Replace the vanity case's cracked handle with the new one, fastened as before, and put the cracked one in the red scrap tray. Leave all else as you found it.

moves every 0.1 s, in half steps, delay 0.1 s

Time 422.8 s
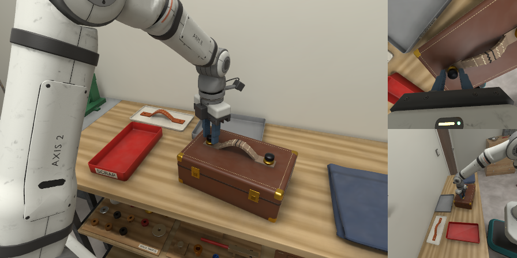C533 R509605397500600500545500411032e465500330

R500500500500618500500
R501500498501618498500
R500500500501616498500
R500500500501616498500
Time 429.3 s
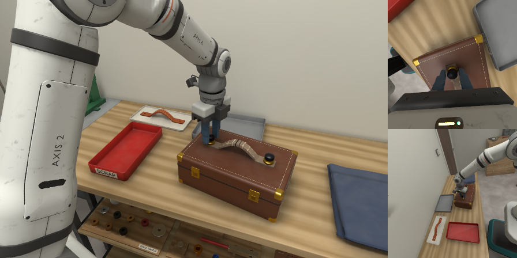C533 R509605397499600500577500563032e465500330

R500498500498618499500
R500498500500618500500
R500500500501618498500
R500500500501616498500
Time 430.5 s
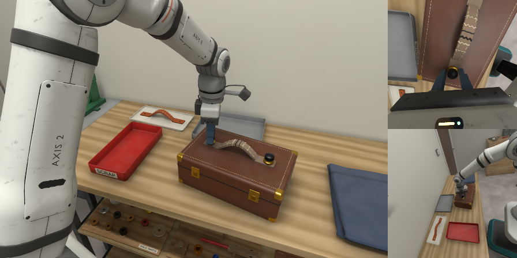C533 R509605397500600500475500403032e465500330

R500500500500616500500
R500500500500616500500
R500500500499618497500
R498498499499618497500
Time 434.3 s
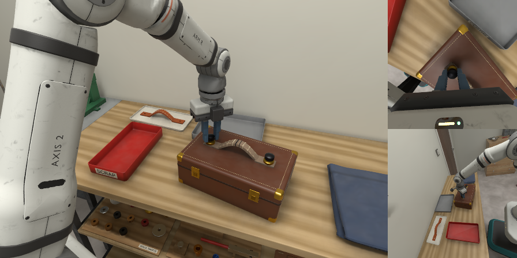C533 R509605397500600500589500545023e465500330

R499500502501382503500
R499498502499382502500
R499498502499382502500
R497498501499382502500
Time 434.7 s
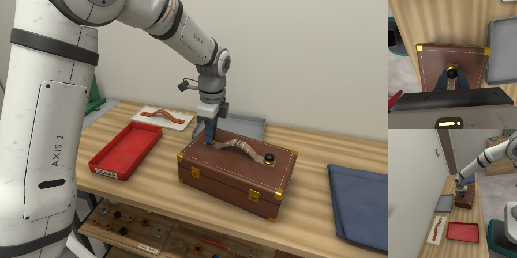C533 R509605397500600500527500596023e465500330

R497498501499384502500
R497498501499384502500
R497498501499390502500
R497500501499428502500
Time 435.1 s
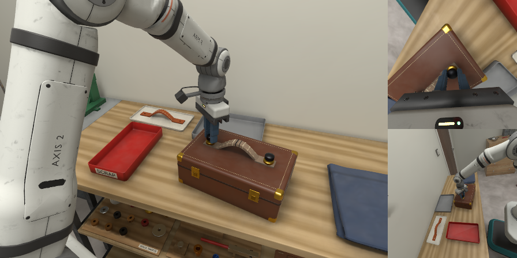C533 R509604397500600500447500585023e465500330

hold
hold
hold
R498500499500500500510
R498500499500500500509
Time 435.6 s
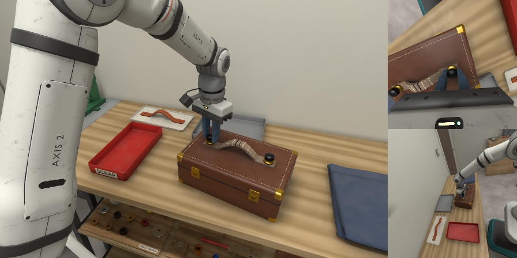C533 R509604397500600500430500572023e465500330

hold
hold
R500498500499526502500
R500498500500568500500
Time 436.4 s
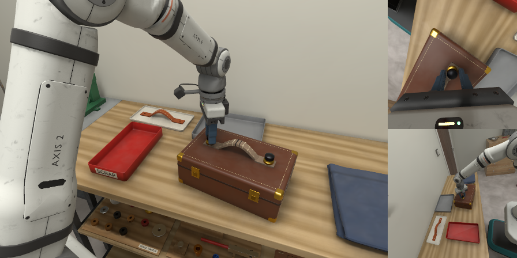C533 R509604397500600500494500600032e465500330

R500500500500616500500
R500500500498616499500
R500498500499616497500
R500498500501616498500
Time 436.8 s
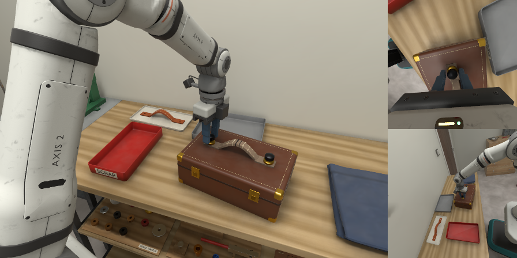C533 R509604397500600500569500572032e465500330

R500500500501616498500
R500500500500616500500
R500500500500616500500
R500500500500616500500
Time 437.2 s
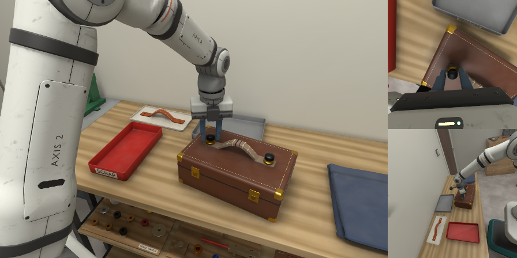C533 R509604398500600500600500498032e465500330

R500500500500616500500
R500500500501616498500
R500500500501616498500
R498498499501616498500
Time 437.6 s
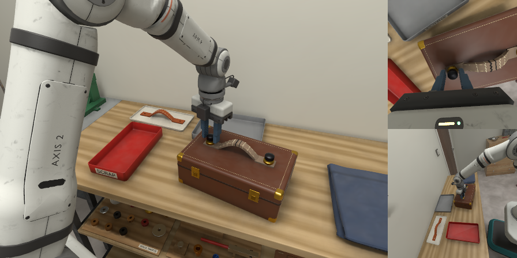C533 R509605397501600501566500425032e465500330

R500498500500616500500
R501500498500616500500
R501500498500616500500
R500500500501616498500
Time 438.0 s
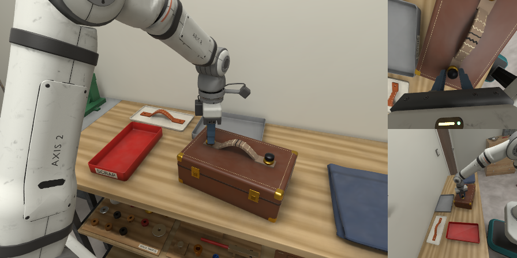C533 R509604397500600500490500401032e465500330

R500500500501616498500
R500500500501616498500
R500498500500616500500
R500498500500616500500
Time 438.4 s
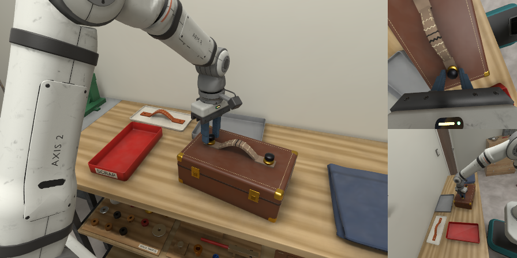C533 R509604397501600500420500440032e465500330

R500500500501616498500
R498500499499616497500
R498500499500590500500
R500500500500548500500
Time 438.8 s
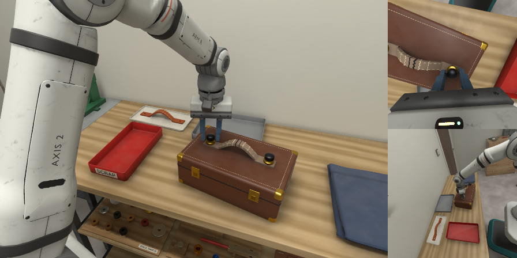C533 R509604397500600499401500517032e465500330

hold
hold
hold
R500500500500498500468
hold
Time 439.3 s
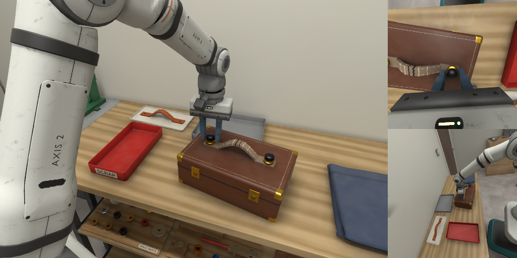C533 R509604397500600499404500529032e465500330

R500500500500500500500
hold
hold
hold
R500498500500476500500
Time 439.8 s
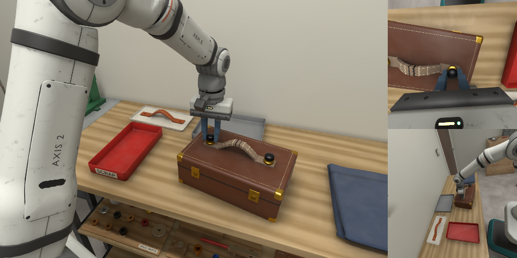C533 R509605397500600499404500528023e465500330

R500498500500434500500
R500498500500400500500
R500498500499388502500
R500498500499386502500
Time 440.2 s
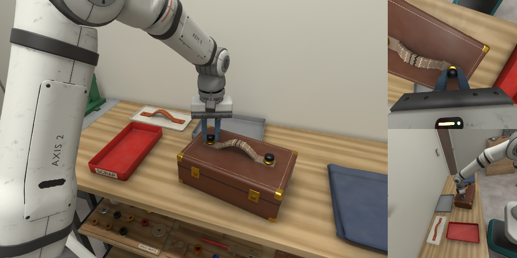C533 R509604397501600499401501489023e465500330

R500498500499386502500
R500498500499386502500
R500498500499386502500
R500496500499386502500
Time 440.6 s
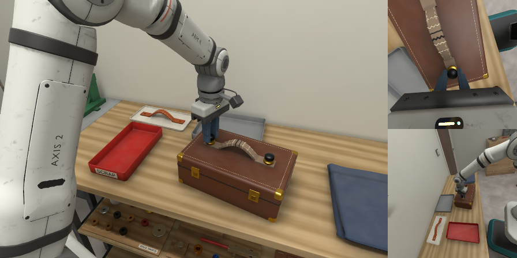C533 R509604397501600500440501420023e465500330

R500496500499386502500
R500496500499386502500
R500496500499386502500
R500496500499386502500
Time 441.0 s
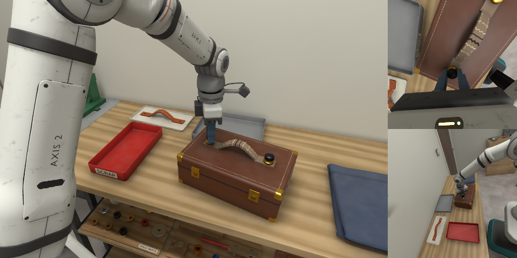C533 R509604397501600501516501401023e465499329

R499496502497386501500
R499496502497386501500
R499496502499386502500
R499496502499386502500
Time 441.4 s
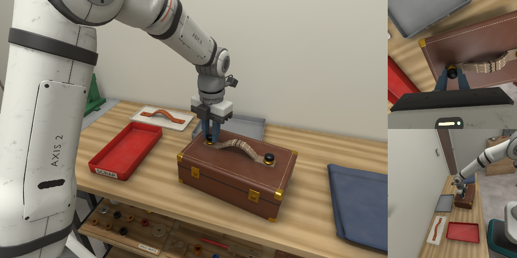C533 R509604397500600500583500444023e465500330

R499496502500386500500
R499494502502386501500
R499494502501386503500
R499494502499386502500
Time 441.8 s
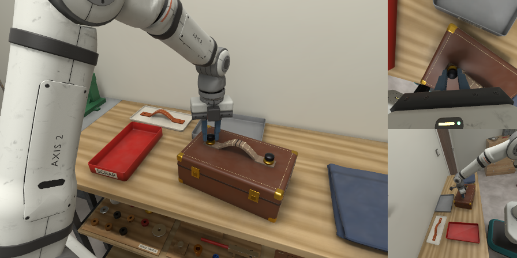C533 R509604397500600500598500521023e465500330

R499494502499386502500
R499494502501410503500
R499494502502454501500
hold
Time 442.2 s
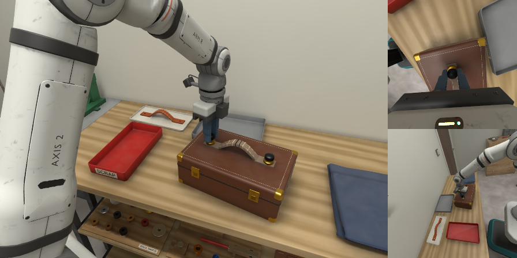C533 R509604397500600500557500582023e465500330

R500500500500498500500
hold
hold
R498486499500502500500
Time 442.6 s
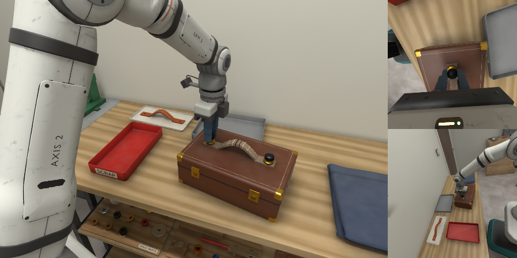C533 R509604397499600500552500586023e465500330

R498472499500504500500
R496462495500512500500
R495464488500522500500
R492468477500530500500
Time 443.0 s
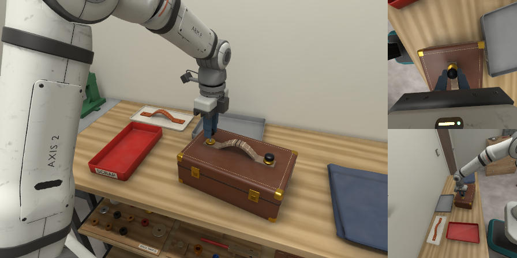C533 R509599397499600500555500584023e464498328

R488472468500534500500
R483488461498536499500
R482504458498536499500
R484522463500536500500
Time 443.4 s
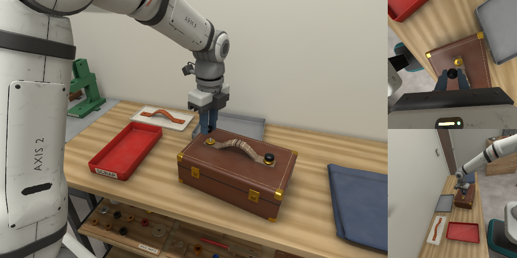C533 R506594391500600500573500569023e460495321

R489534471500536500500
R492540482500534500500
R495540488500530500500
R497536494500522500500
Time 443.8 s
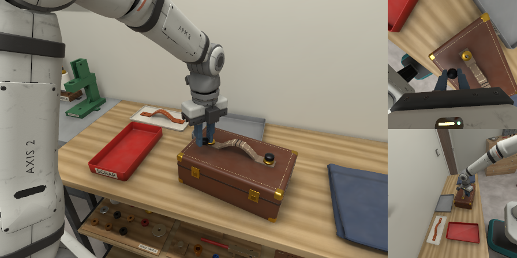C533 R504600385500600500588500548023e459494319

R499532497500512500500
R500528500
R500522500
R500512500
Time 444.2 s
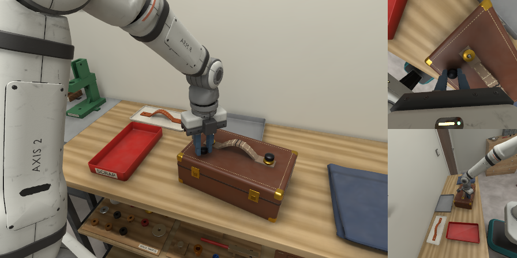C533 R504607384500600500592500538023e461495321

hold
hold
R500502500500500500516
R500498500
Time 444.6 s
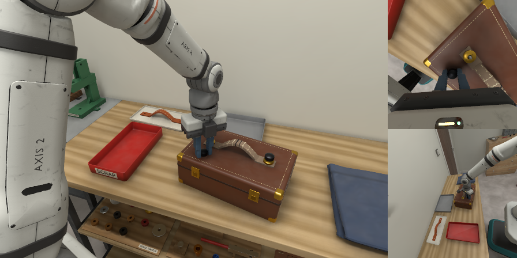C533 R504609384500600500592500539023e461496322

R500484500500504500500
R500470500503508499500
R501460503506518497500
R503460504507526495500
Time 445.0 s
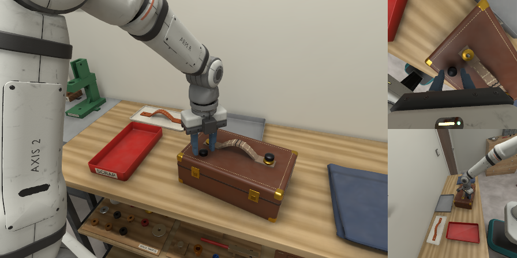C533 R504605384500600502594499535039e460495321

R505460507509534496500
R504460509512536495500
R507458513512536495500
R506458517512536495500
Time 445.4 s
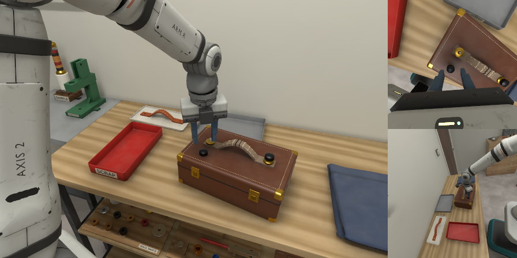C533 R504596386505600508599494511039e456493315

R508462523513536498500
R510468524513536498500
R513478530514536499500
R515490538514536499500
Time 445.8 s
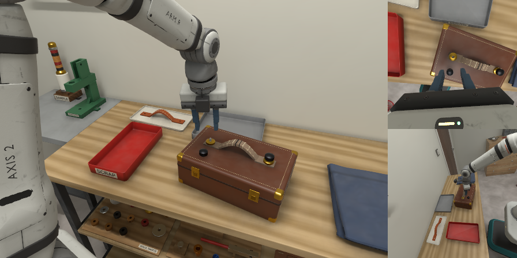C533 R506589390509598515599493485039e454492312

R514510536514536499500
R511524529514536499500
R507532520515534502500
R507534513515532502500
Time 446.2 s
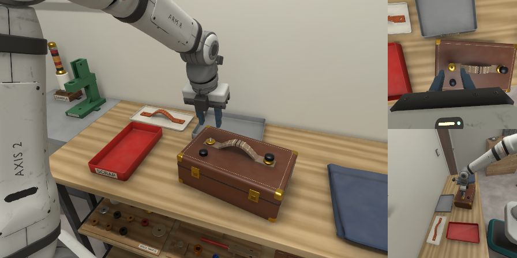C533 R509591397514596522591496459039e455492315

R505534507511524501500
R501530503509516500500
R499518502504508500500
hold
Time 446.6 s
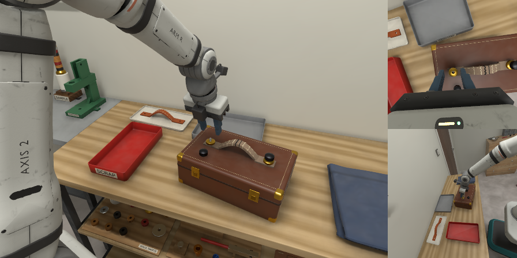C533 R510598399517595527584500445039e457493317

hold
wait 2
R501512498
R503526499
R503532499
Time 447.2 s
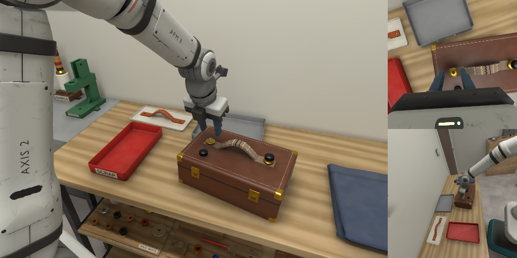C533 R510599399517595527584500445039e457493318

R501528498
R498522499
R500518500
R500512500
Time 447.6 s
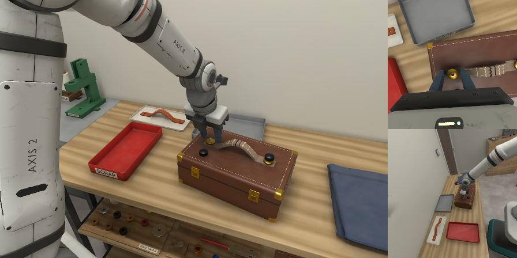C533 R510605398517595527584500445039e459495320

hold
hold
hold
R500500500500500500461
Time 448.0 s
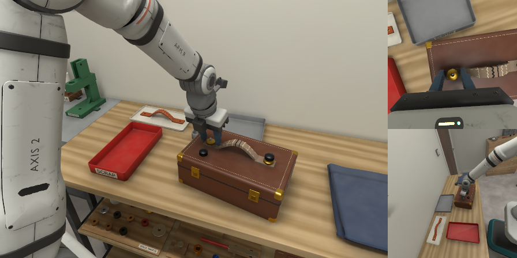C533 R510606398517595527584500445039e459495321

hold
hold
hold
R500496500
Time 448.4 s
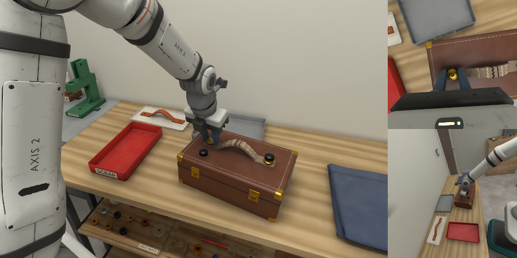C533 R510606398517595527584500445026e459495321

R500484500
R501470503
R507462508
R515466518
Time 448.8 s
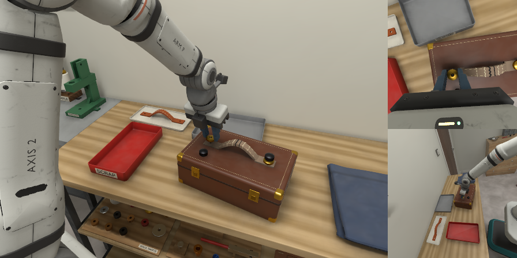C533 R510603399517595526584500445026e459494320

R533486539
R544512557
R539530549
R523536529501502498500
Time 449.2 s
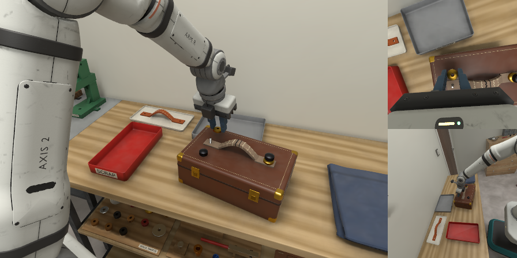C533 R517601407517595526584500445026e462497324

R508530509
R501526503
R500514500
hold
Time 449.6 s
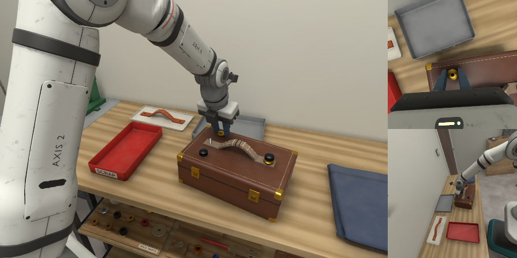C533 R519608410518595526583500444026e466500330

R500500500
hold
R500500500500500500511
hold
